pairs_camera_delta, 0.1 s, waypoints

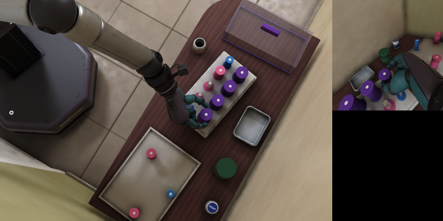R 112 13 1373, 76 16 63, -6 98 -18, 26, tips 15 19 124, 15 75 125, 7 45 63, -9 41 57, -22 41 52. Base. Camera 1463, 0 -17 -98

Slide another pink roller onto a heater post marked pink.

position x=+1 y=-1 z=-5 grip=+1 thumb thumb_x=+0 thumb_y=-1 thumb_z=+0 index index_x=+0 index_y=+0 index_z=+0 middle middle_x=+0 middle_y=-1 middle_z=+9 ring ring_x=+0 ring_y=-1 ring_z=+5 little little_x=+1 little_y=-1 little_z=+7
